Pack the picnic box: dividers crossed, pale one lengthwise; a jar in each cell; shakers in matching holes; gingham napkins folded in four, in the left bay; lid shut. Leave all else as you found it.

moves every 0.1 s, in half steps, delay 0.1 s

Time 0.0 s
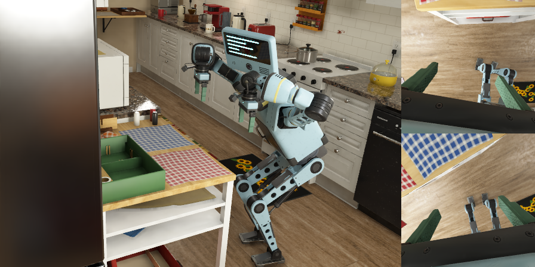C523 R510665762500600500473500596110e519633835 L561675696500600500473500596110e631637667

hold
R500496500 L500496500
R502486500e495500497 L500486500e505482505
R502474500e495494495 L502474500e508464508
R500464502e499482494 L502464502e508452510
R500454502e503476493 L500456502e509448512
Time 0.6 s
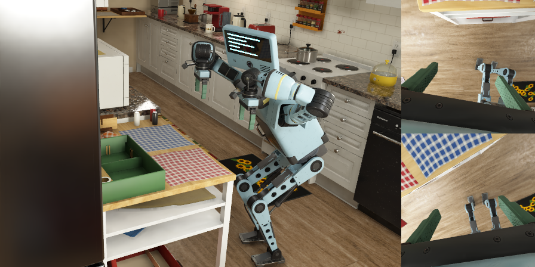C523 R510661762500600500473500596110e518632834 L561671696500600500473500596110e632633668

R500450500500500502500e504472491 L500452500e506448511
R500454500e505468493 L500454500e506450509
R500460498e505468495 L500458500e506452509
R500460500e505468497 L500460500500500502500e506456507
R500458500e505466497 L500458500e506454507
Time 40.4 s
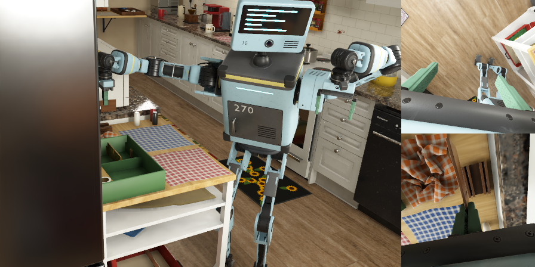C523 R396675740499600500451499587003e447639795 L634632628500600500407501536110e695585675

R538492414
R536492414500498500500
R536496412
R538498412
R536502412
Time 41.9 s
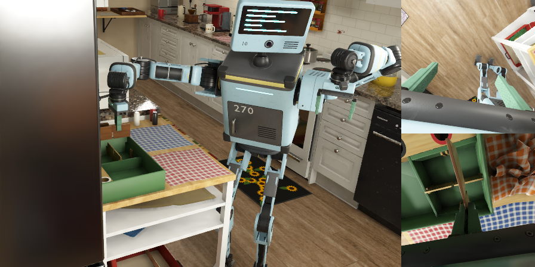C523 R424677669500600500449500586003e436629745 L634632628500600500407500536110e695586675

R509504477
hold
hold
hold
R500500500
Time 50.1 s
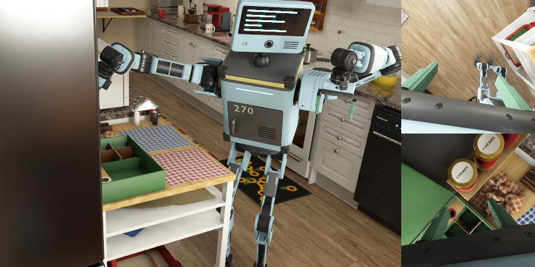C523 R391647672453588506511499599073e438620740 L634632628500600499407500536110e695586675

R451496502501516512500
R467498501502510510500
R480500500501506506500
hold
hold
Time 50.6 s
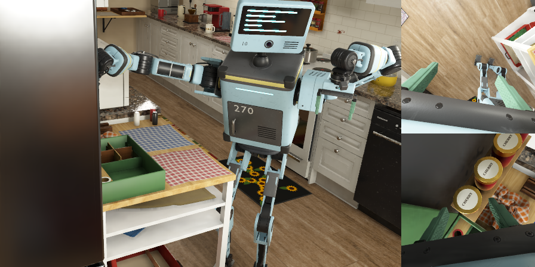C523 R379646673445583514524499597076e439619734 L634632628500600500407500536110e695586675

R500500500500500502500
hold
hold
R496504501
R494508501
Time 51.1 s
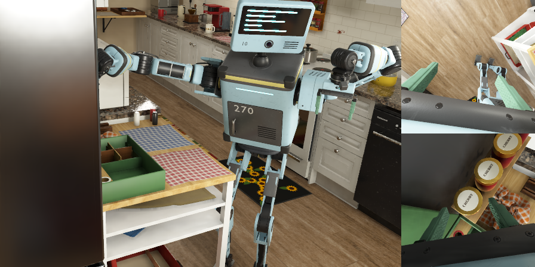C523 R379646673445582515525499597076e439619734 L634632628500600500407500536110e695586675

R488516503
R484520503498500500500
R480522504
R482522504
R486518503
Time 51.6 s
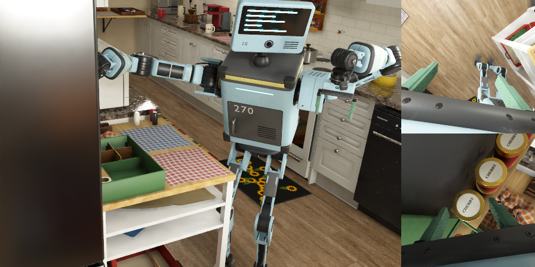C523 R376650674445582514525500597076e439621734 L634632628500600500407500536110e695586675

R492510502
hold
hold
hold
R500500500500500500460
R500500500500500500460
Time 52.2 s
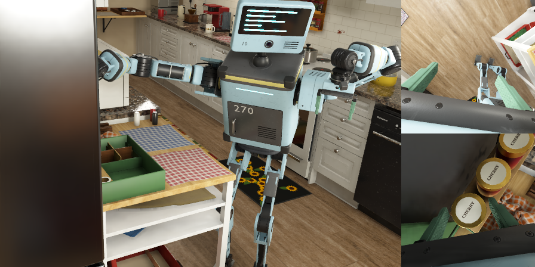C523 R374653674445582514525500597076e439622734 L634632628500600500407500536110e695586675

R500500500500500500460
R500500500500500500490
R500500500500500500490
R500500500500500500490
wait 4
R500494500
R502486500
R509476496
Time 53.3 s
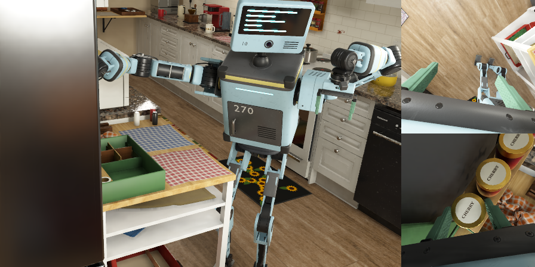C523 R374653674445582514525500597062e439622734 L633632628500600500407500536110e695586675

R523470493
R547476490
R564488484
R571498478
R570506472
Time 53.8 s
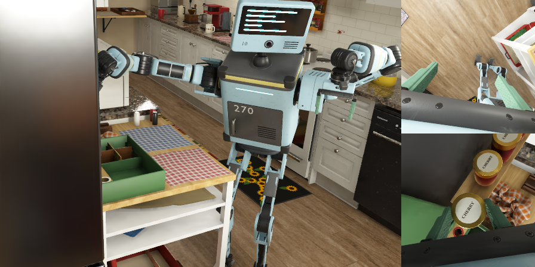C523 R385648671444582514524500597062e439620735 L633632628500600500407500536110e695586675

R564514464e506496480
R560520456e509498474
R556522455e510502469
R555524453e512504463
R553524452e514502460
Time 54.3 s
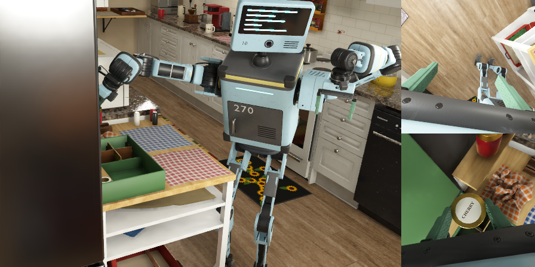C523 R400652662444582514525500597062e440620730 L634632628500600500407501536110e695586675

R553526454
R551526454
R548532457
R534550470
R520562481
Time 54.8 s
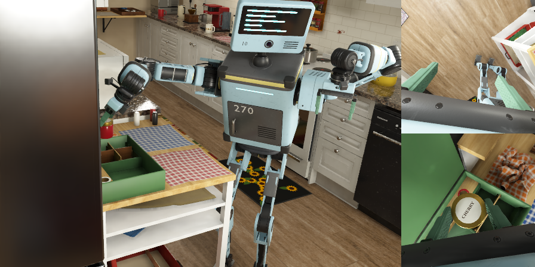C523 R414660649445582514525500597062e444622718 L634632628500600499407501536110e695586675

R508558492
R504544499
R500530502
R500518500
hold
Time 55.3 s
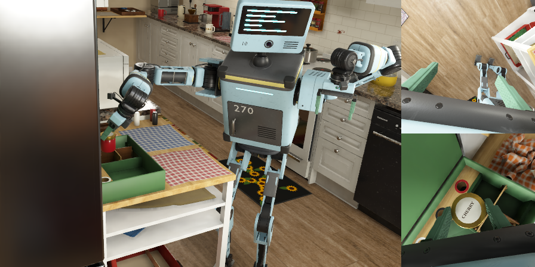C523 R416674646445582514525500597062e445628716 L633632628500600500407501536110e695586675

hold
hold
R500502502
R500508502
R500516502
R500522500
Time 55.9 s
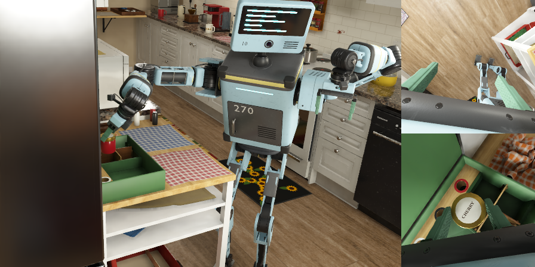C523 R416676647445582514525500597062e444628716 L634632628500600500407500536110e695586675

R500530500
R500536500
R500540502
R500538500
R500534500
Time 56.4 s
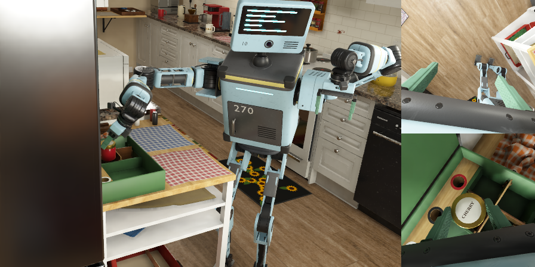C523 R416685647445582514525500597062e444632716 L633632628500600500407500536110e695586675

R500524500
R502516500
R502510500
hold
hold
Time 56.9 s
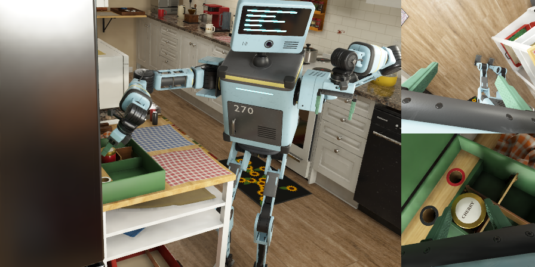C523 R416691647445582514525500597062e444635716 L633632628500600500407500536110e695586675

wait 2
R500500500
R500502500
R500504500
R500506500
R500506500
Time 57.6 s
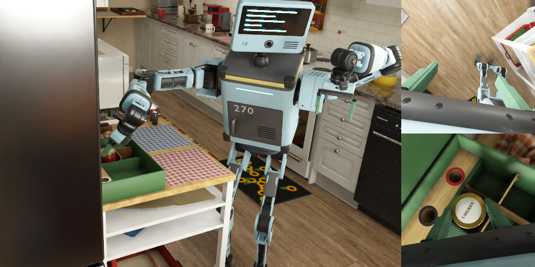C523 R416692647445582514525500597062e444635715 L633632628500600500407500536110e695586675

R500506500
R502506500
R502506500
R500502500
hold
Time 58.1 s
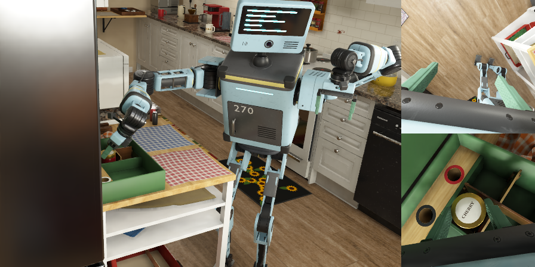C523 R416694647445582514525500597062e445636715 L634632628500600500407500536110e695586675

hold
R498502500500500500510
R500502500500500500507
hold
hold
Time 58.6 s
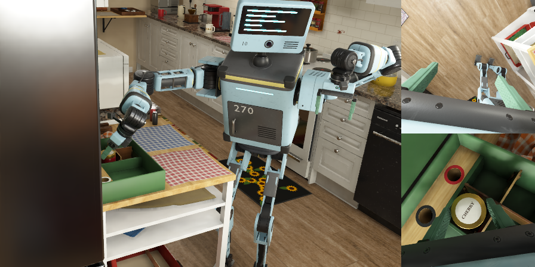C523 R416694647445582514525500597069e445637715 L634632628500600500407500536110e695586675

R500500500
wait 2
R500492500
R500482500
R500466500
R499450504
R493434514
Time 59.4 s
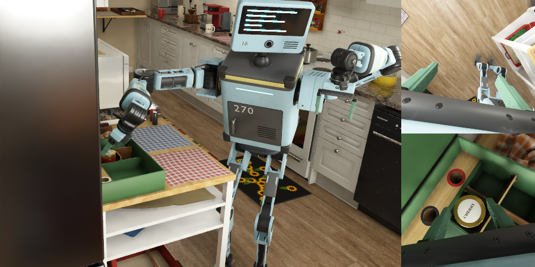C523 R416691647445582514525500597069e444635716 L634632628500600500407500536110e695586675

R485424526500500500503
R476422538
R473424543e485466544
R471428545e487468544
R471428547
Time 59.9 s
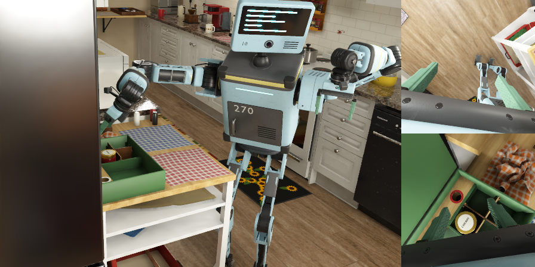C523 R411669655445582513524501597072e441627724 L633632628500600500407500536110e695586675

R472430549
R468432550500500502503
R462436549
R454444551
R444456551
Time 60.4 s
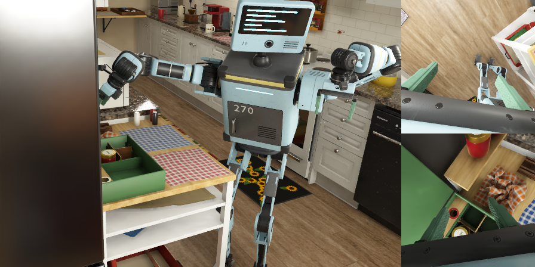C523 R403652668444582513524501597075e438621736 L634632628500600500407500536110e695586675

R433470551
R427486549
R422494546
R422500544
R423504541
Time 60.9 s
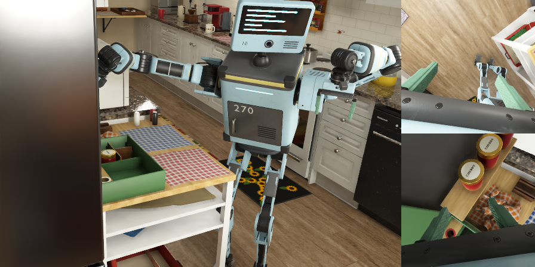C523 R383644683444582514524500597075e437621745 L634632628500600500407500536110e695586675

R434508533
R448508524
R464506514
R479504509
R491502504
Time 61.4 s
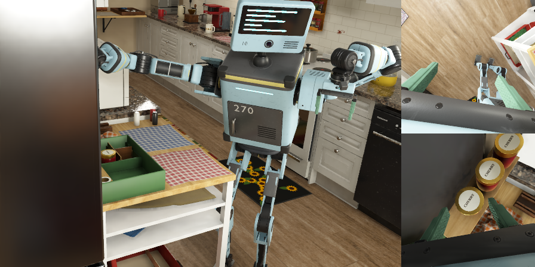C523 R368646690444582514524500597075e437622747 L633632628500600500407500536110e695586675

hold
hold
hold
R492512502
R485524505502500500500
R481530506
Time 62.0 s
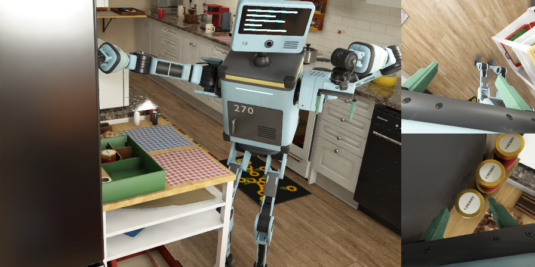C523 R367646690444582514524501597075e437623747 L634632628500600500407500536110e695586675

R482528504
R490518502
hold
hold
R500498500500500498460
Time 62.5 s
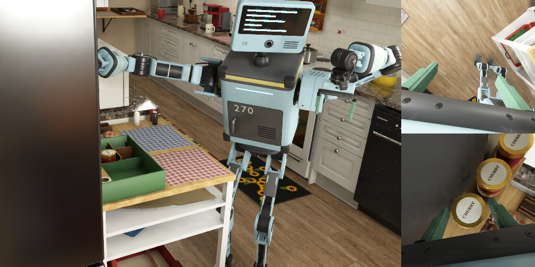C523 R363653692444582514524500597075e436624746 L634632628500600500407500536110e695586675

R500498500500502498460
R500500500500500500460
R500500500500500500460
R500500500500500500490
R500500500500500500490
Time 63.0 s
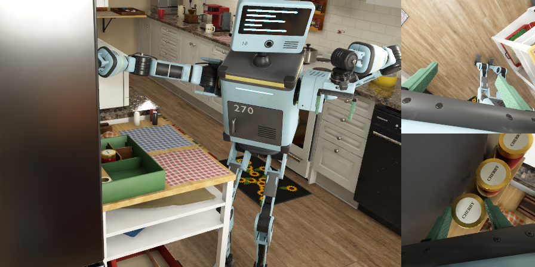C523 R363653692445582514525500597062e437624746 L634632628500600500407500536110e695586675

R500500500500500500490
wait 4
R500496500
R502490500e502490500
R506480499e505486503
R512472497
R530476497
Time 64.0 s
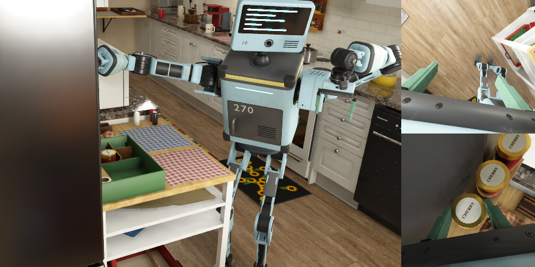C523 R364651692445582514525500597061e437622746 L633632628500600499407501536110e695586675

R547480492
R561494491
R571500487
R573506478500504500500
R569510469500508500500
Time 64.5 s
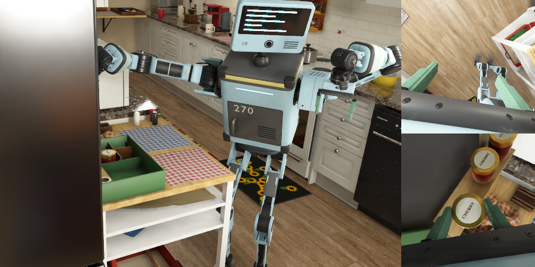C523 R377647689444582514525500597061e437623750 L633632628500600500407500536110e695586675

R562516458500514500500
R557520453500518500500
R554520449502518500500
R552520450500518500500
R550524450500520500500
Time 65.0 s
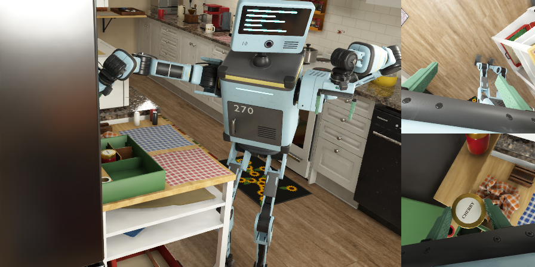C523 R394652678447582522537499593061e438622740 L633632628500600500407501536110e695586675

R547530453500520500500
R540544458500512500500e513504454
R530558467
R516566480
R508572488
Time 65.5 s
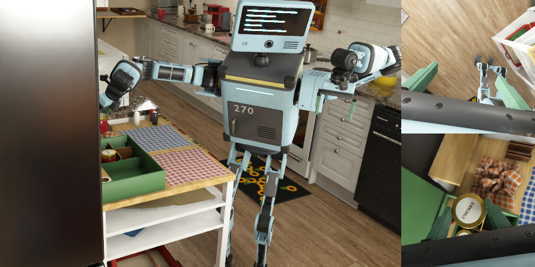C523 R405663666450582529549500587061e441624727 L634632628500600500407501536110e695586675

R505574493
R503574497
R502566500
R500554502
R500542500
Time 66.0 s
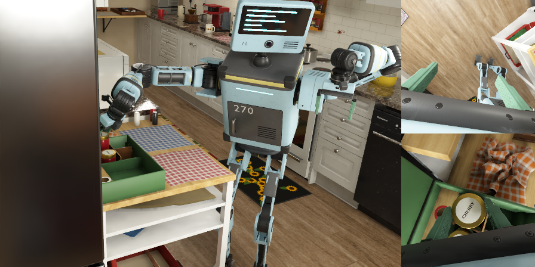C523 R406683664450582528549499587061e440632725 L633632628500600500407500536110e695586675

R500534500
R502522500
R502512500
hold
R500500500
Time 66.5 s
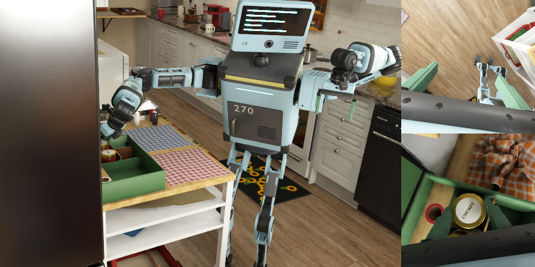C523 R406692664450582528549499587061e440635725 L633632628500600500407500536110e695586675

hold
hold
R500498502500500502500
R500500502
R500502500
R500504500
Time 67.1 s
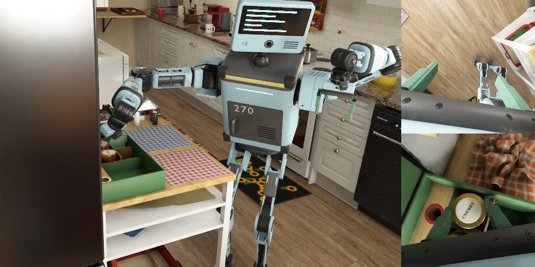C523 R406692664450582528549500587061e440635725 L633632628500600500407500536110e695586675

R500506500
R500506500
R500506500
R500506500
R500504500
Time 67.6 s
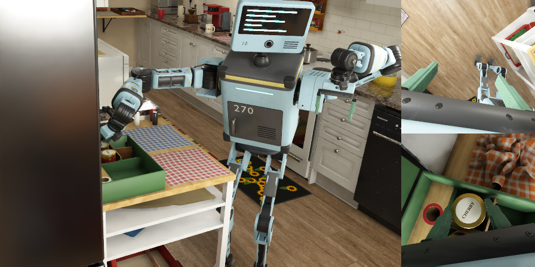C523 R406694664450582528549500587061e440636725 L634632628500600500407500536110e695586675

R500498500
hold
hold
hold
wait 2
R502500500500500500510
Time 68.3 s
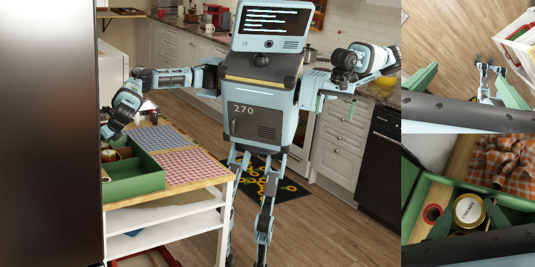C523 R406694664450582528549500587061e440636725 L634632628500600500407500536110e695586675

R502500500500500500508
hold
hold
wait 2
R500492500
R498482500
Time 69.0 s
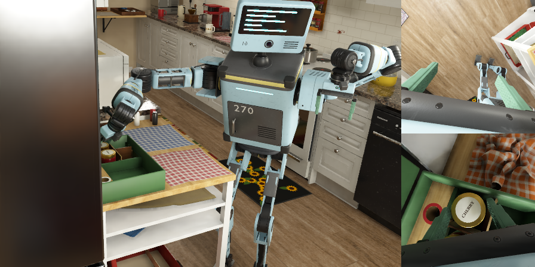C523 R406694664450582528549500587069e441636724 L634632628500600500407500536110e695586675

R498466500
R498452500
R497432505500498500500
R496420509500496500503
R493414514500488498500
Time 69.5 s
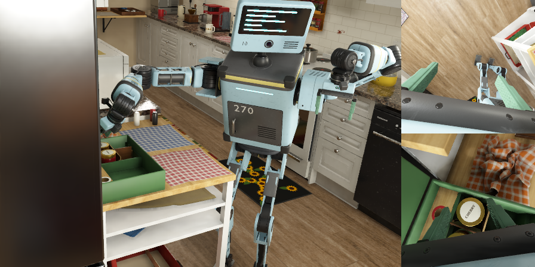C523 R406685664449581528548500587069e440632726 L634632628500600500407500536110e695586675

R489414517500482498500
R487414517500480500500
R488416519500482500500
R483420524500482500500
R472426533500482500500
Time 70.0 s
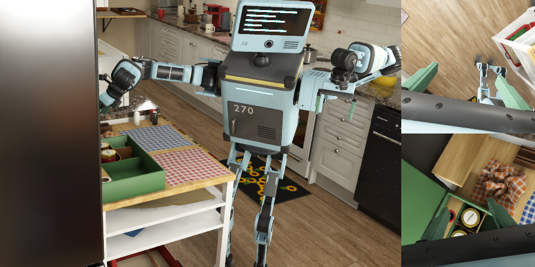C523 R403659669446582519534500594072e438624735 L634632628500600500407500536110e695586675

R458442544500488500503
R448458552500494500500
R441478558
R437490559
R433498560
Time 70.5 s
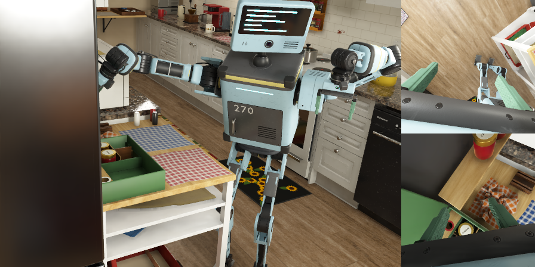C523 R393645680445582514525500597075e437622746 L634632628500600500407500536110e695586675

R435500559
R435500559
R433500560
R430502556e501502522
R431506550e501498514
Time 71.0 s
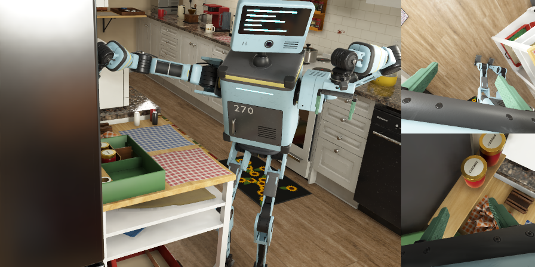C523 R373645698445582514525500597075e436625756 L634632628500600500407500536110e695586675

R441508538
R451508527
R467504516
R479504509
hold
